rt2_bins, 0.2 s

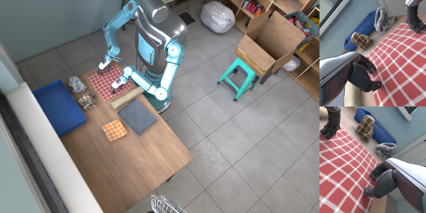R 448 -112 16, -1 0 -100, 100 -4 -1, 36, tips 15 22 124, 21 72 125, 4 73 126. L 457 81 17, 0 0 -100, -100 4 0, 36, tips 15 -22 124, 22 -72 125, 4 -73 125. Base. Camera 932 908 1505, -39 -31 -87, -78 61 13

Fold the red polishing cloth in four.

0 128 128 124 128 128 128 159 128 128 128 128 128 128 128 128 128 129 127 124 128 130 126 161 128 128 128 128 128 128 128 128 128 128 128 128
